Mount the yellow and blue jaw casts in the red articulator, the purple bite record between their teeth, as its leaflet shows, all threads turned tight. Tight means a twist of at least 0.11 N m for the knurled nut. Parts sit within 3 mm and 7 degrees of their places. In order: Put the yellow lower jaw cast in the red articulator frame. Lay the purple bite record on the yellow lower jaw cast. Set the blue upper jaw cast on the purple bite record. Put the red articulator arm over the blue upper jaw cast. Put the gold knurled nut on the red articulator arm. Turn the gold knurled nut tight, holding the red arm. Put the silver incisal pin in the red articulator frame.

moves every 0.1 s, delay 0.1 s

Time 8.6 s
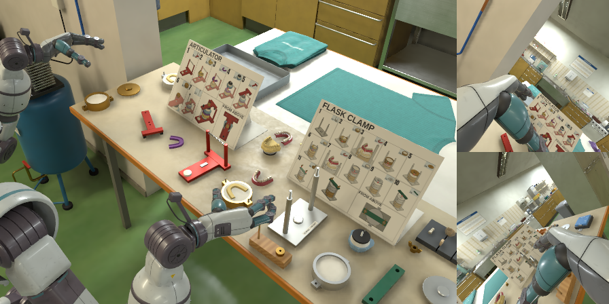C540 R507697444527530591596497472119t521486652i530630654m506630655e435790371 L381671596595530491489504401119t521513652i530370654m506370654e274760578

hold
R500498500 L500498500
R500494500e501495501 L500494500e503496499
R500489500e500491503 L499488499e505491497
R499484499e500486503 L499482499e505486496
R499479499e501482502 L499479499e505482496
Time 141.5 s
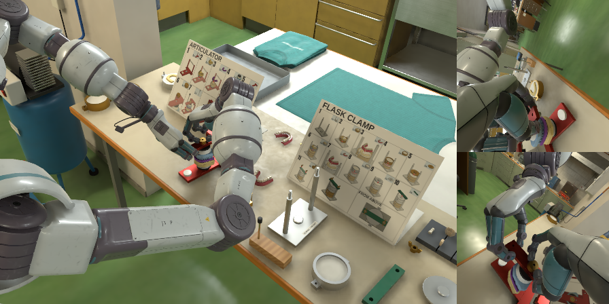C540 R477728542498600501414498552003t512541634i538571636m508556588e495698424 L463728530546581537438500578027t521466653i529420655m506419655e330630569

Rt509502498i494498497
Rt509503498i494497497
Rt510504498i495496498
Ri495496498
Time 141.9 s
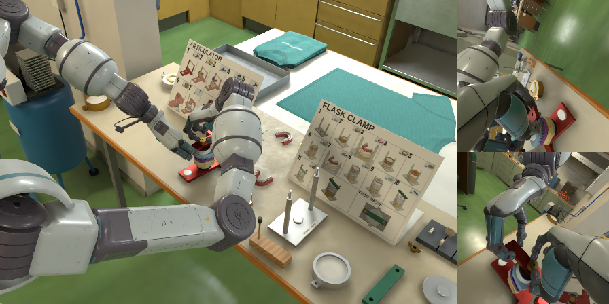C540 R477728542498600501414498552008t518537634i531575636m508556588e495698424 L463728530546581537438500578027t521466653i530420655m506419655e330630569

Rt507504498
Rt503499500i498501500
Rt502497500i500504500
Rt500497500i501504500
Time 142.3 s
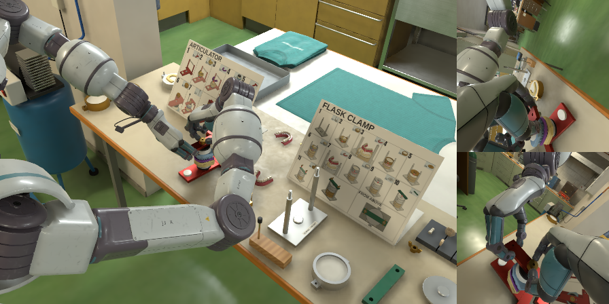C540 R478728542498600501414498552011t524535634i526577636m508556588e495698424 L463728530546581537438500578027t521466653i530420655m506419655e330630569

Rt496499499i505502499
Rt490501500i510498500
Rt486503500i513495500
Rt489505500i509494500
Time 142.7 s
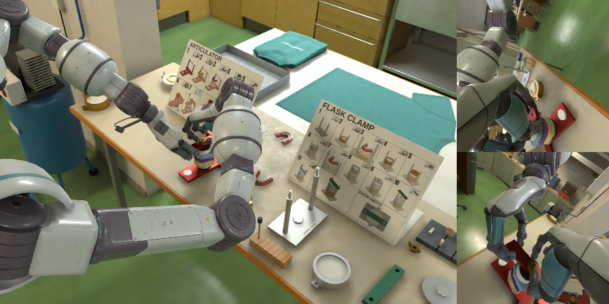C540 R477728542498600501414498552013t517534634i534579636m508556588e495698424 L463728530546581537438500578027t521466653i530420655m506419655e330630569

Rt495506499i503494499
Rt502507499i498493498
Rt505508499i496493498
Rt505505500
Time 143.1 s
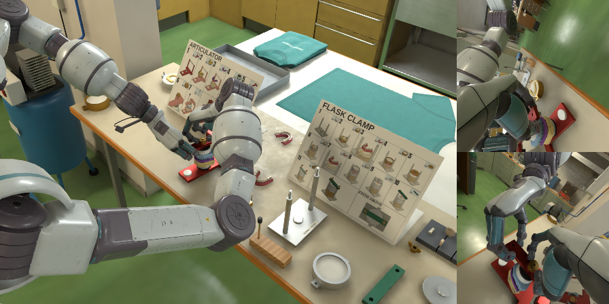C540 R477728542498600501414498552003t510540633i540572635m508556588e495698424 L463728530546581537438500578027t521466653i530420655m506419655e330630569

Rt505504500i496495499
Rt506503499i496496498
Rt507502499i495497498
Rt509502498i494497497
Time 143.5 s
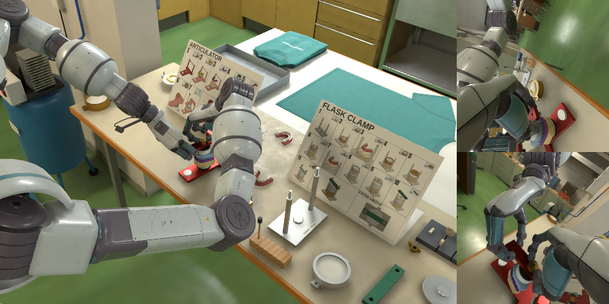C540 R477728542498600501414498552003t512540634i538572636m508556588e495698424 L463728530546581537438500578027t521466653i530420655m506419655e330630569

Rt510502498i494497497
Rt510503498i494497498
Rt509504498i495496498
Rt507505498i496495498
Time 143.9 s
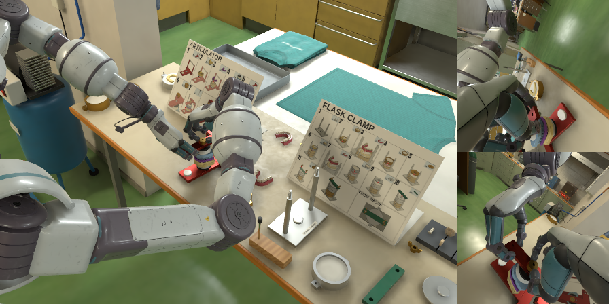C540 R477728543498600501414498552009t520537634i530576636m508556588e495698424 L463728530546581537438500578027t521466653i530420655m506419655e330630569

Rt503499499i497500499
Rt502498499i499503499
Rt501497499i500504499
Rt498498500i503503500
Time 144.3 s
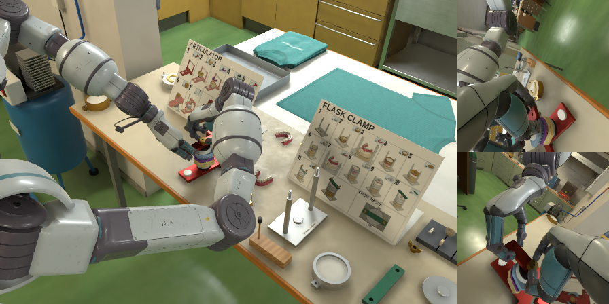C540 R477728542498600501414498552012t524534634i526578635m508556588e495698424 L463728530546581537438500578027t521466653i530420655m506419655e330630569

Rt492500500i508500500
Rt487503500i512496500
Rt487505500i511494500
Rt493505500i506494500
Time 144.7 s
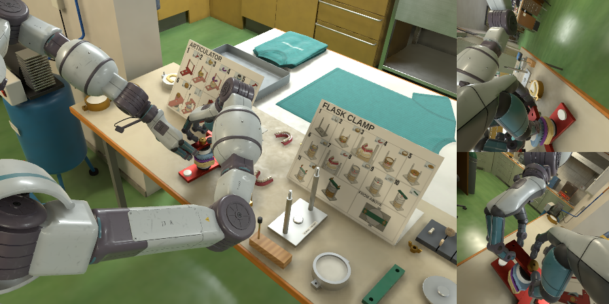C540 R477728542498600501414498552012t514535633i537577635m508556588e495698424 L463728530546581537438500578027t521466653i530420655m506419655e330630569

Rt499506500i500494500
Rt504507499i497493498
Rt505507499i496493498
Rt505504499i496495498
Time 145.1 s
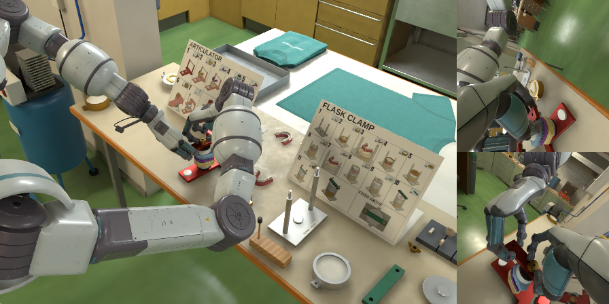C540 R477728542498600501414498552003t511541634i540571635m508556588e495698424 L463728530546581537438500578027t521466653i530420655m506419655e330630569

Rt506503499
Rt507503499i495497498
Rt508502498i494497497
Rt509503498i494497497
